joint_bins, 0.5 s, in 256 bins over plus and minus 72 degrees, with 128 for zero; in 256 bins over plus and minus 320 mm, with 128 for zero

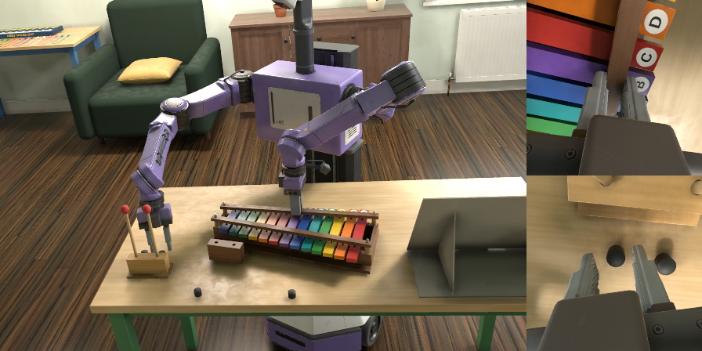R joints 89 22 78 55 -58 -80 9, 670 -141 34, 14 15 -98, 71 -70 -1, 37. L joints 135 38 41 129 -52 -67 19, 381 151 88, 0 0 -100, -93 -36 0, 17. Torso joints 658. Base. Camera 1467 859 913, -70 -53 -48, -57 82 -8

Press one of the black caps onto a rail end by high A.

127 128 127 128 127 130 127 0 128 128 128 128 128 128 128 27 128 128 128 128
